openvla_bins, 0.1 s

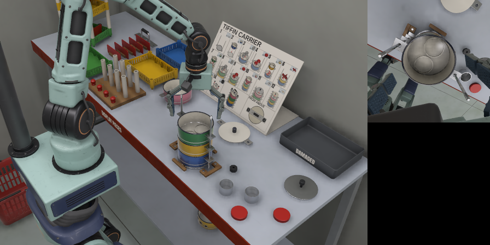R 38 -23 1336, 1 77 64, 99 6 -9, 138. Base. Camera 1011, 0 -78 -63

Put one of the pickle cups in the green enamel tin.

128 125 126 128 128 128 255 128 128 128
